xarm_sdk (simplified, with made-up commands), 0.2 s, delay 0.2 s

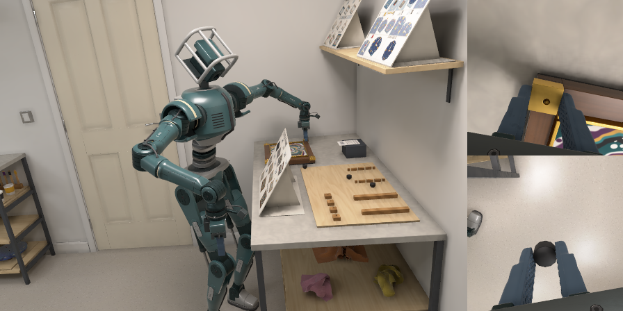R 439 -525 91, 0 0 -100, 59 -81 0, 23. L 174 759 55, 1 0 -100, 49 -87 0, 31. Base. Camera 1109 -1320 770, -56 76 -33, 82 56 -11
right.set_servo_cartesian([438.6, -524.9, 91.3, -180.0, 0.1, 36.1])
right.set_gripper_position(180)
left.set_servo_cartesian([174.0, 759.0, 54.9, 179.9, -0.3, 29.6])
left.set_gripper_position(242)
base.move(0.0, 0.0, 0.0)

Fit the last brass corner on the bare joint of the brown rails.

right.set_servo_cartesian([438.6, -525.0, 91.2, -180.0, 0.1, 36.1])
right.set_gripper_position(108)
left.set_servo_cartesian([173.1, 759.0, 57.8, 179.9, -0.3, 29.6])
left.set_gripper_position(161)
base.move(0.0, -0.1, 0.0)
